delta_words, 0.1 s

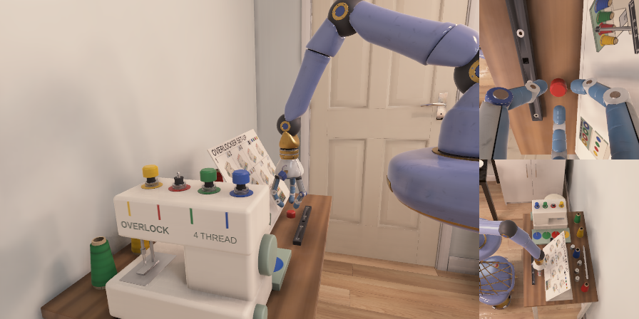R 149 358 899, 1 100 0, -62 1 79, 37, tips 0 -26 147, 23 13 147, -23 14 147. Base. Camera 414, -1 23 97, 100 4 0

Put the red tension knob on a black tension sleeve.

R right 4 down 11 away 11 ccw 2 close 1i500500500m500500500
